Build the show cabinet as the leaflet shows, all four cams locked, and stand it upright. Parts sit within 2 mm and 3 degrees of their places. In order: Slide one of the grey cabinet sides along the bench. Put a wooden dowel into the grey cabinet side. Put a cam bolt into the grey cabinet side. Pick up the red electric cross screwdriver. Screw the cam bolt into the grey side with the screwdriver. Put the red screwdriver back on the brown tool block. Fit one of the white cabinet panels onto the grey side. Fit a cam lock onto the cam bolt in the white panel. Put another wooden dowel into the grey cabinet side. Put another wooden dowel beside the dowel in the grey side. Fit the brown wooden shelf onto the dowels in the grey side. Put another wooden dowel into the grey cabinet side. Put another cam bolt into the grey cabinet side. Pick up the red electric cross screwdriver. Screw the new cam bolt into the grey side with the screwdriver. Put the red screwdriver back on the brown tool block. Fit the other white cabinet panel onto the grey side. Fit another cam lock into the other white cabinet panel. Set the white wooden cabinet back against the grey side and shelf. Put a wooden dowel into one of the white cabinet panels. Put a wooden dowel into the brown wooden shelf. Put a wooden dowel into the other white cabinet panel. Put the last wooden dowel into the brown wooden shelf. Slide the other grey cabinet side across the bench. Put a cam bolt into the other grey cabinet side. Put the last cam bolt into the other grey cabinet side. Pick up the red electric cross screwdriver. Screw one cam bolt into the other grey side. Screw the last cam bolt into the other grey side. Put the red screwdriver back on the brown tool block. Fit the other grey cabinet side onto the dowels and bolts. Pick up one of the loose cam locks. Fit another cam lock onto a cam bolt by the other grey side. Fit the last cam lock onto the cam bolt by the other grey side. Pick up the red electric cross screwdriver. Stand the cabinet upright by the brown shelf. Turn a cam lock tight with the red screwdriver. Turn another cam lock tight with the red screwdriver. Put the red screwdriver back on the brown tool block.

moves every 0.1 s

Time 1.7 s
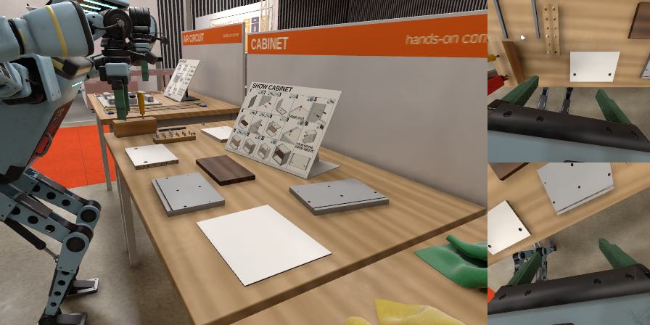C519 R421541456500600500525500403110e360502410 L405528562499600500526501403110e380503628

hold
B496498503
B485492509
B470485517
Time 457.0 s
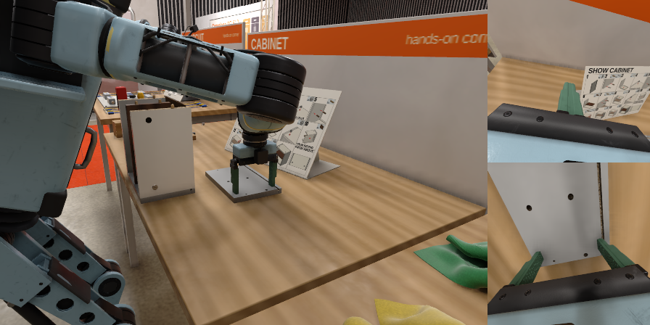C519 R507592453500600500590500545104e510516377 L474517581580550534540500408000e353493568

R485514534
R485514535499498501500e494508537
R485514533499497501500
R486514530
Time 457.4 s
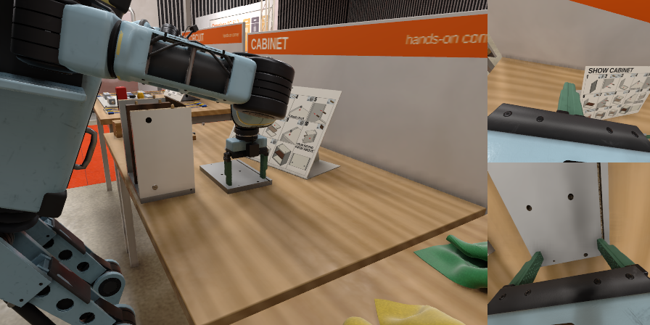C519 R501592467501600500588500547104e508517392 L474517581580550534540500408000e353493568

R489514522500498501500
R492514514
R495514506
hold
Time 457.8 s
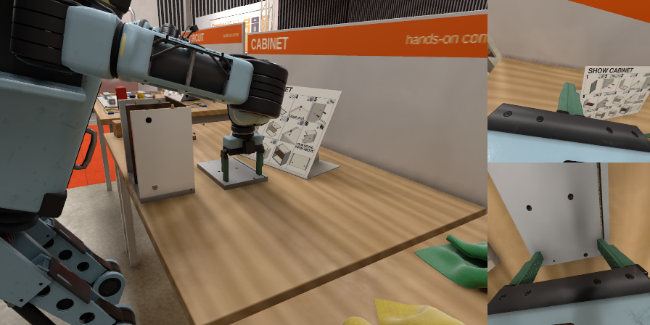C519 R499592472500600500588500548104e506518398 L474517581580550534540500408000e353493568

hold
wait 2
R497508500 L502507495501502503540
R497500500 L503514488503504507540
R498485499501500500500 L504525475506508514540
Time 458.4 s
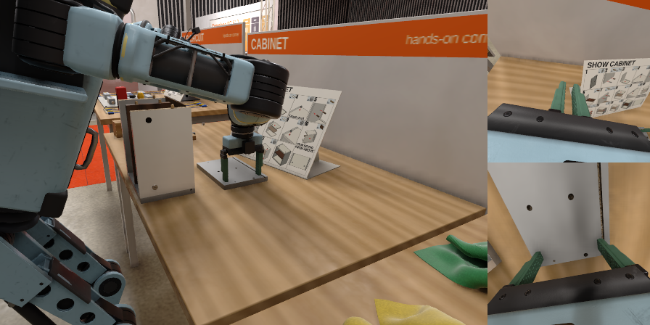C519 R499592472500600500588500548104e506518398 L474519579578553533537504407013e354493569

R503469496503502500500 L504533464508512519540
R512462489506507499500e511478475 L503539457509515522540
R520464481509512498500 L504542456509517523540
R526467475513516497500 L504542456508518523540e540496500
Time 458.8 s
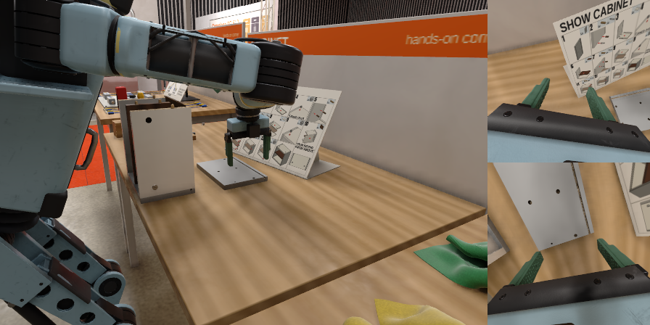C519 R504578468503600508592494539104e510510388 L476535562565572526512523404071e366493570

R531468471516519496500 L504542455507519523533e541495499
R533469469516520496500 L503541455507521522500
R533469469516520496500 L502542455506523522500
R534468470516519496500 L503540456504524522500
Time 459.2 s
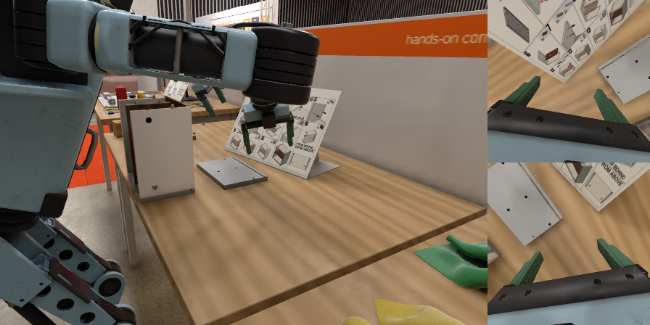C519 R519562454516593532598482504104e511506362 L478555540542590515468530410104e385493569

R534468469516519496500 L503540456503524522500
R534468468516520496500 L502540456502525521500e549505483
R534468468516520496500 L502540456500527520500e547508480
R534468468516520496500 L502538457499527519500e545512477
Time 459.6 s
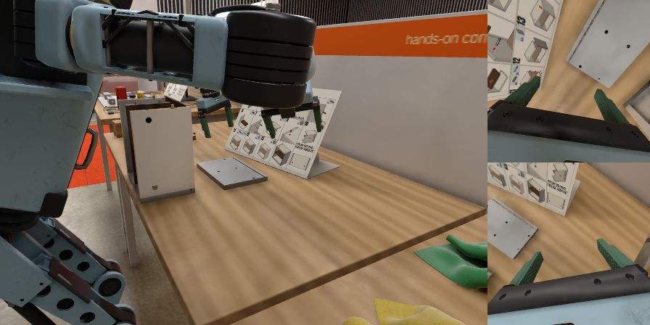C519 R534547440533582546593479471104e505503341 L479572521516599505429515431104e406495562

R534468468516520495500 L502535460498525517500e542515475
R535467468516520495500 L501525470498519513500
R535466467516520496500 L500516482498512508500
R534466466517520496500 L500507492499506503500
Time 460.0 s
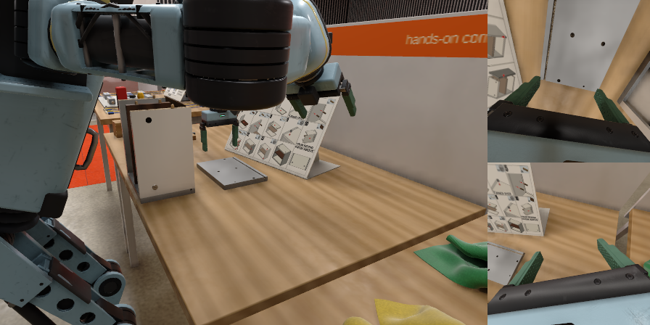C519 R550533426552568552579485440104e497501326 L479581510500600500413500451104e420501553

R533467466517520495500e482492478
R533468467515519495500
R531470469514517496500
R523478477511513497500
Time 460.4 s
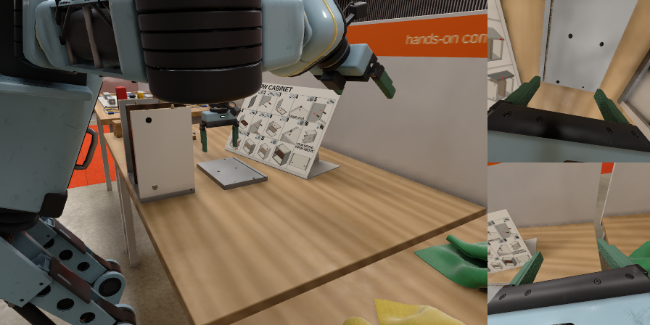C519 R563520413569553549559497419104e490498318 L479581510500600500412500452104e420501553

R514486486507508498500
R507494493503504499500
hold
hold
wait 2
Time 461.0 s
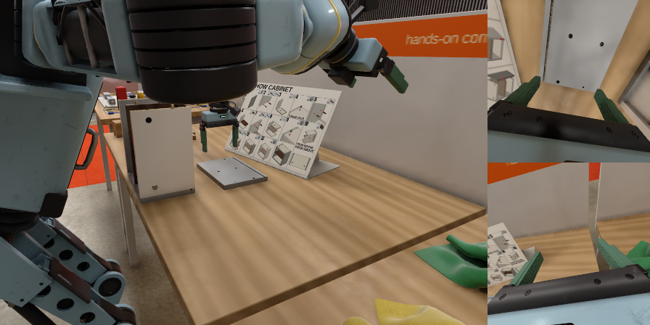C519 R566517410573550547555500416104e489498317 L479581510500600500412500452104e420501553

hold
L499512499
L498524498500500501500
L498529497
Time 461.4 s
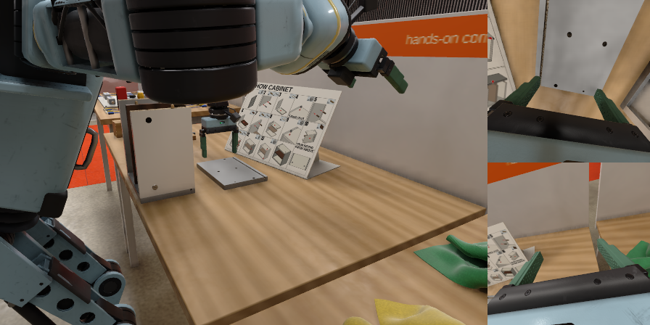C519 R566517410573550547555500416104e489498317 L479586509500600500412500452104e421504552

L499527497500500501500
L499522498
L499515500500500501500
L500502500500500501500
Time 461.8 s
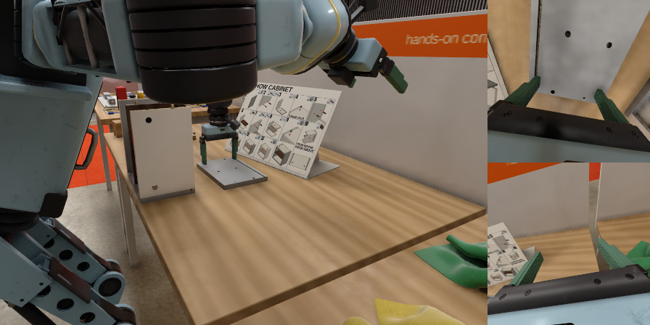C519 R566517410573550547555500416104e489498317 L479592509499600500412499452104e422507551

hold
hold
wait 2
L500504500
L499507500499500500500
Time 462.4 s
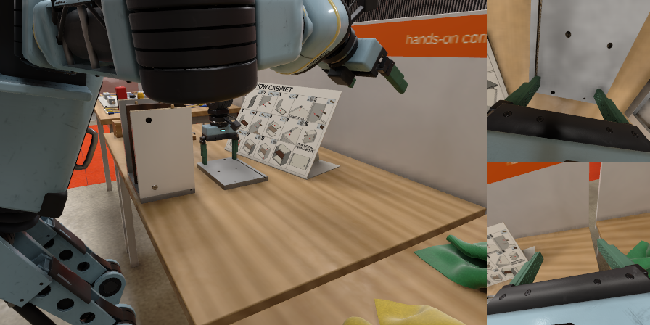C519 R566517410573550547555500416104e489498317 L479593509499600500412500452104e422508551

L499510500
L498513500
hold
hold
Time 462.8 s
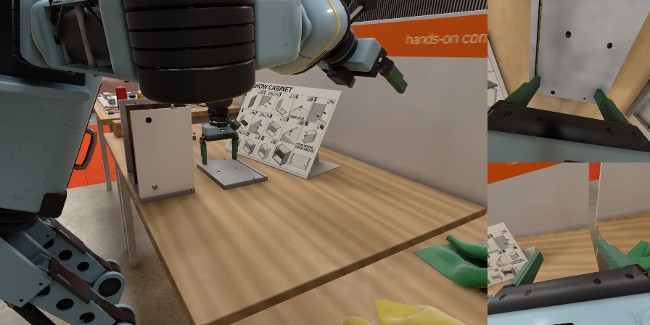C519 R565517410573550547555500416104e489498317 L479593509500600500412499452104e422508551

L495513504
L491513509
L484513518
L478513525
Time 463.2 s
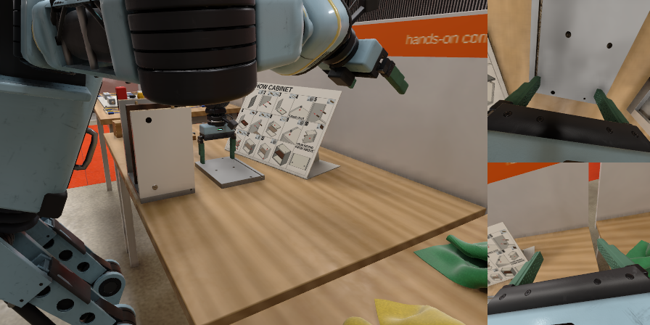C519 R566517410573550547555500416104e489498317 L476593512500600499412500452104e419508553

L474513531
L473513533e473499517
L473513534500500502500
L472513534
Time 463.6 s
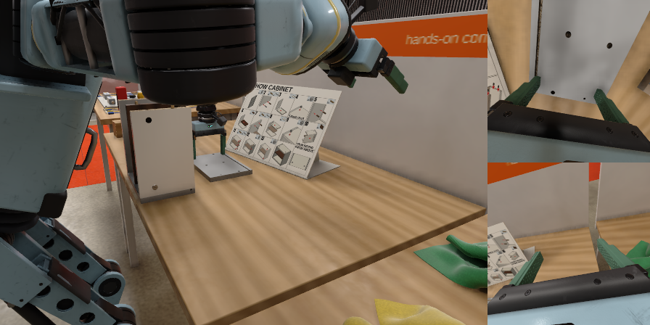C519 R566517410573550548555500416104e489498317 L466593525500600499412499452104e407506560

L472513534
L472513533
L472513533
L471513533e470498510
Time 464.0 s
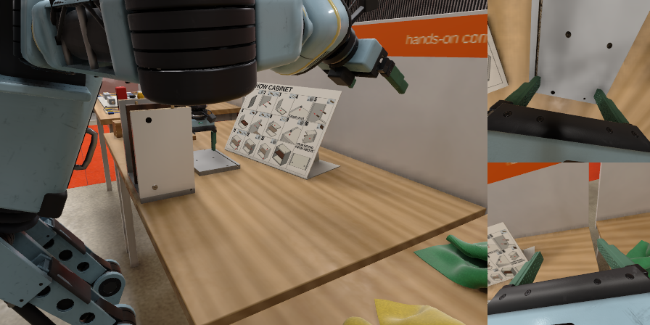C519 R566517410573550548555500416104e489498317 L457593537500600499412500452104e394505566

L471513533500500502500
L471513533
L472513533
L472513533
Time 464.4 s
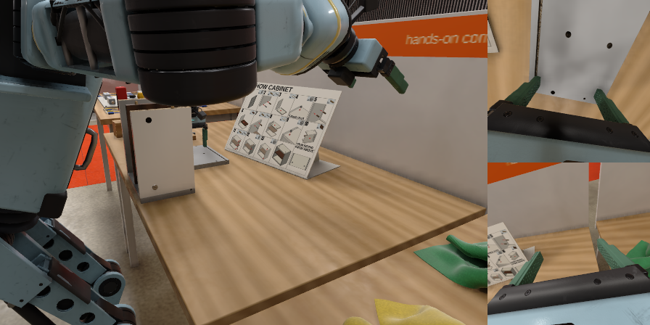C519 R566517410573550548555500416104e489498317 L447593550500600499412500453104e382503569

L471513533499500502500
L471513533
L472513532e477499501
L474514529e481500500
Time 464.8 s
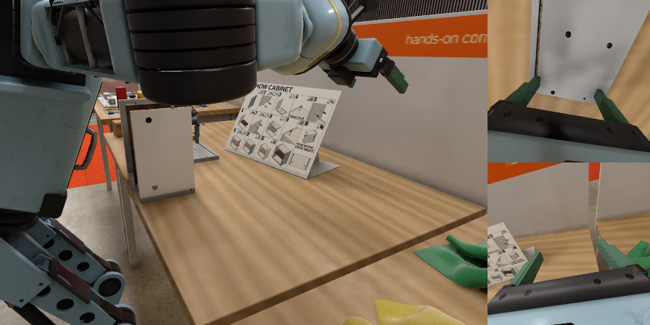C519 R566517410573550548555500416104e489498317 L437593562500600499412500453104e370502570

L479514522e486500500
L484514515
L489514509
hold
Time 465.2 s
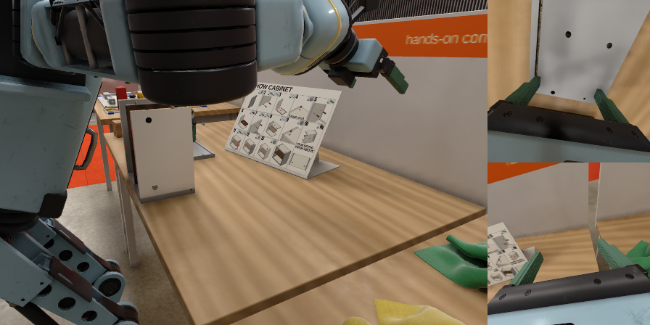C519 R566517410573550547555500416104e489498317 L434593567500600499412500453104e366501570

hold
L493513503
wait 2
B497500500
B486502500
B472504500
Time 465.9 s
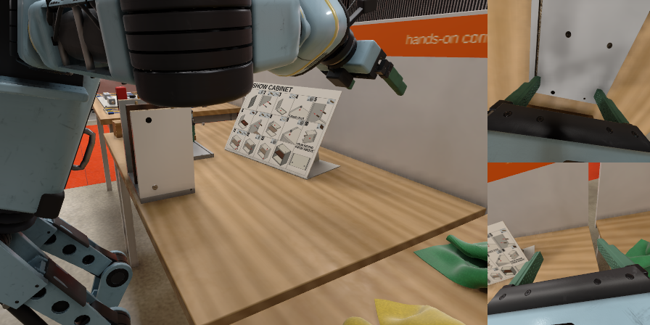C519 R564518409572550547555500416104e487498316 L431593567500600500412500453104e364501569

B458506500
B448507500
B442508500
B441508500
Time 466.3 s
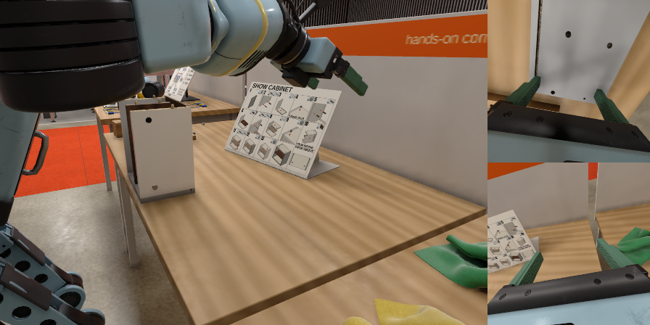C519 R541517401573550547555500416104e467498309 L409593559500600500412500452104e344501562

B445507500
B452506500
B463505500
B477503500
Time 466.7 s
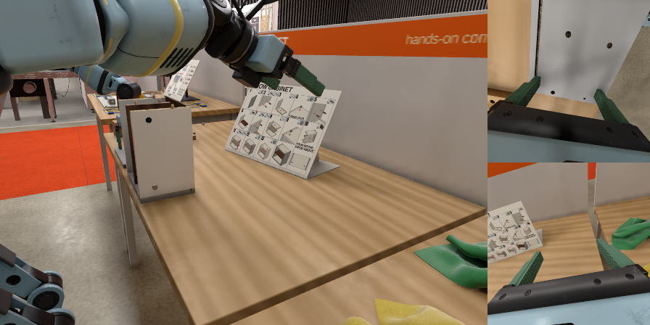C519 R522517394573549548555500416104e447498301 L390593552500600500412500452104e324501554

B492502500
B500506500
B502514500
B501522500
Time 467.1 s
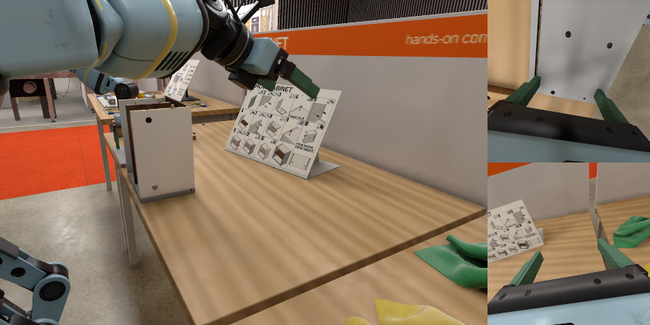C519 R522518395573550548555500416104e444498303 L389593553500600500412500453104e320501556

B500526500
B499524500
B499518500
B499510500
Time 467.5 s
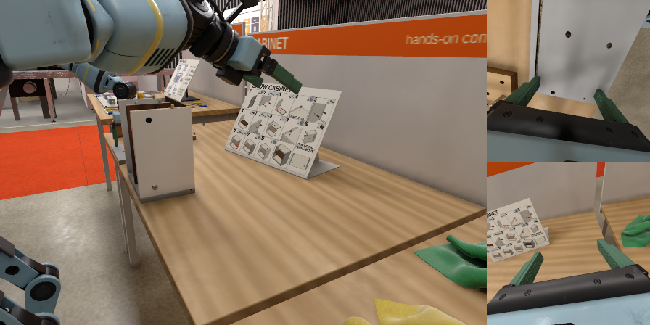C519 R516517405573550547555500416104e439498312 L384593563500600499412500453104e316501565

hold
hold
hold
hold
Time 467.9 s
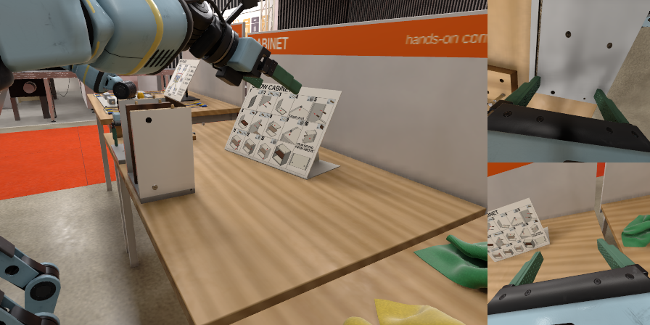C519 R516517405573550548555500416104e439498312 L384593563500600500412500453104e316501565

hold
L500495501500500500500
L500488501
L504476500500500498500
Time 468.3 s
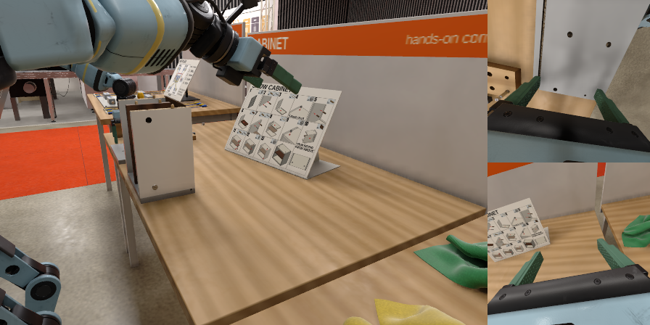C519 R516517406573550547555500416104e439498312 L384590563500600500412500453104e314500565

L506469497
L518468493500500499500
L530476489
L542482485e539493500
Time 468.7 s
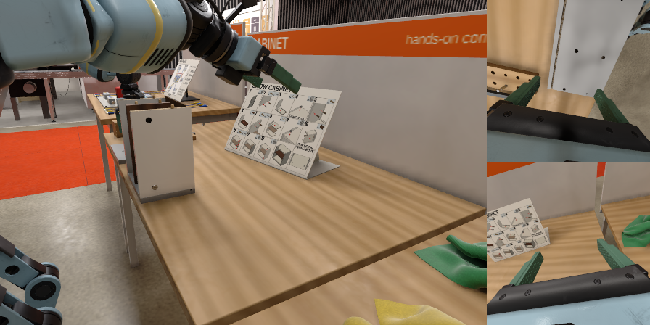C519 R516517406573550547555500416104e439498312 L391578561502600500412502453104e317498565

L549486482e547493498
L551487481e551494494
L550488481e549496491
L550487482
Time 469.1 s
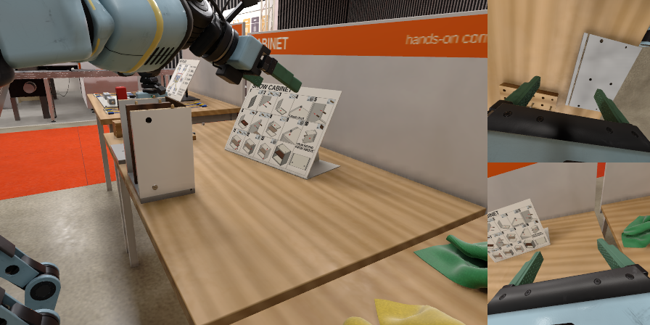C519 R516517406573550547555500416104e439498312 L415571552501600500412501453104e338495563

L545491484
L534491488
L520495492
L509498497
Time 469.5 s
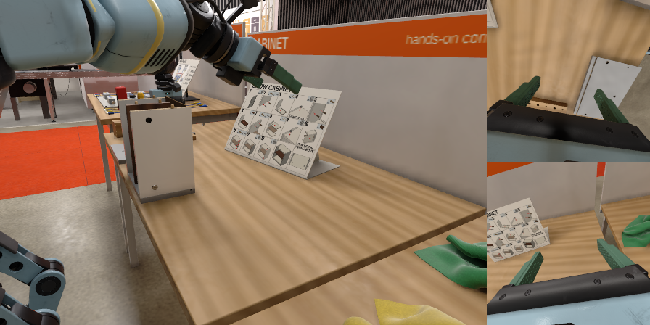C519 R516517406573550547555500416104e439498312 L428568548501600500412501453104e352495559

L503500499
hold
hold
hold
B500503500
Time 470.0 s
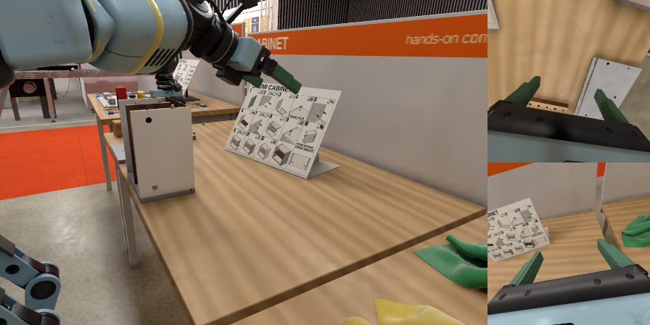C519 R516517406573550547555500416104e439498312 L428568548502600500412501453104e353495559

B500508500
B499515500
B499521500
B499526500
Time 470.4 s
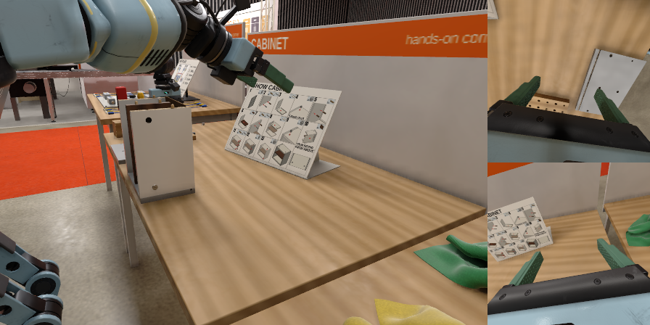C519 R513517410573550547555500416104e436498317 L426568552502600500412501453104e350495564

B499530500
B498533500
B498535500
B499535500
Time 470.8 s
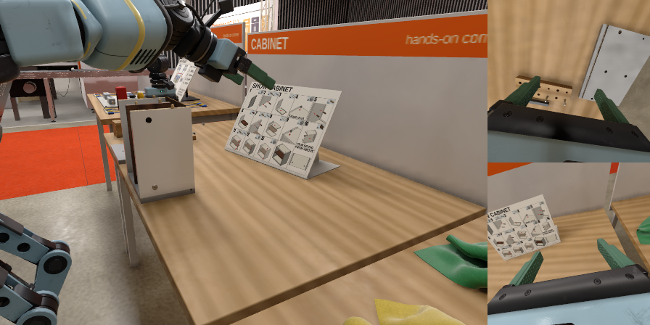C519 R506517422573550547555500416104e429498329 L418568565502600500412501453104e343495575

B499535500
B499533500
B498531500
B499527500
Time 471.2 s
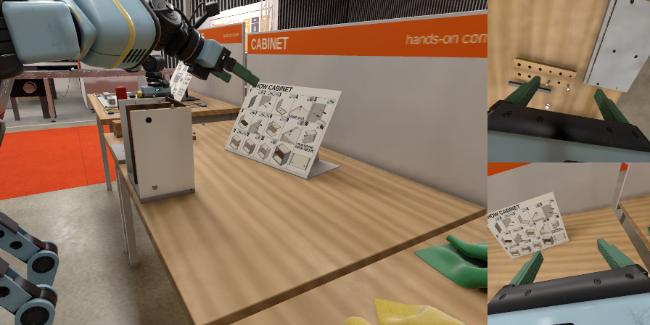C519 R498517437573550547555500416104e422498342 L410568579502600500412501453104e336495588

B499522500
B499517500
B499511500
B500505500
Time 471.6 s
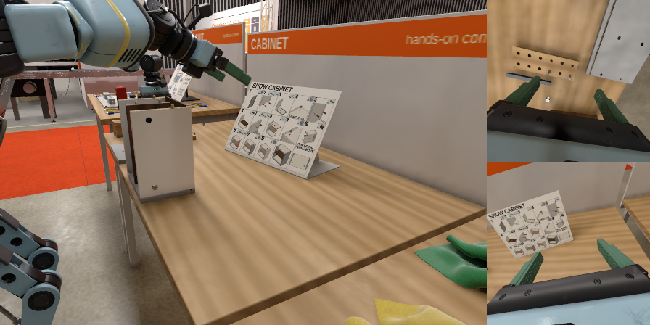C519 R494517442573550547555500416104e417498348 L407568584502600500412501453104e332495595

hold
hold
hold
hold
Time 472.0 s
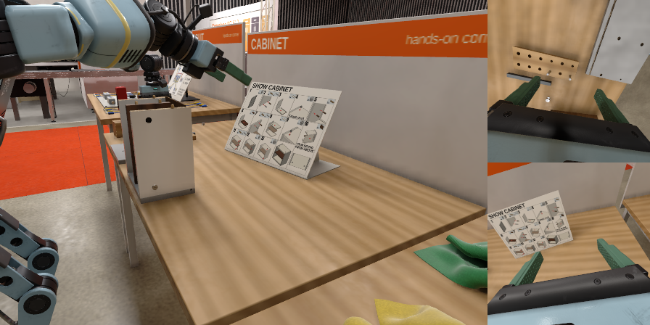C519 R495517442573550547555500416104e418498349 L407568584502600500412501453104e332495595

hold
hold
hold
L500508500500500500460
L500516500500500500460
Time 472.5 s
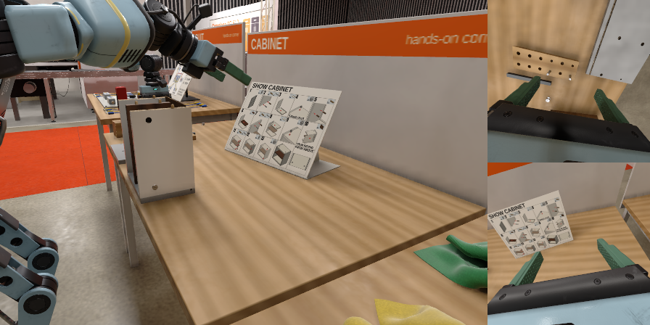C519 R495517442573550547555500416104e417498349 L407569584502600500412501453104e332495595

L499521500500500500460
L499519501500500500460
L500511500500500500460
L500503500500500500460
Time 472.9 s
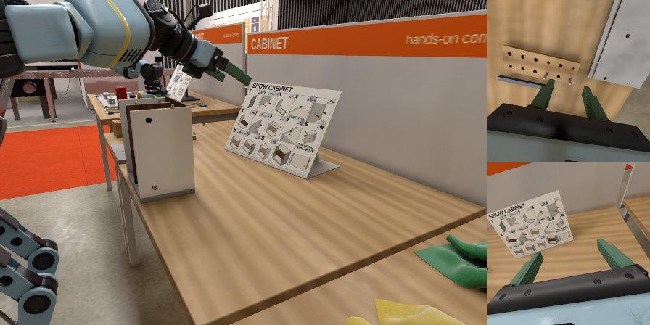C519 R495517442573550547555500416104e417498349 L407577584501600500412501453047e332499594

L500500500500500500473
hold
L500500500
hold
hold
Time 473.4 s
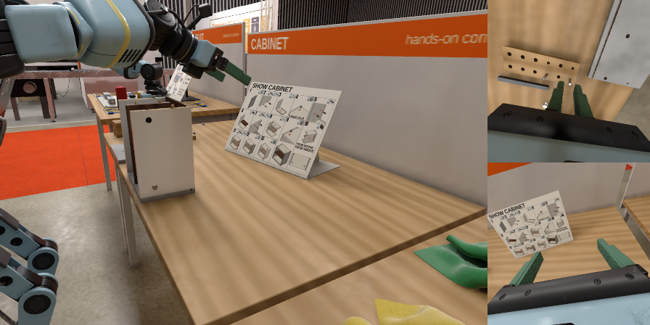C519 R495517442573550547555500416104e417498349 L407576584501600500412501453020e332499594

L499508501
L497516501500499501500
L496521501
L497521501
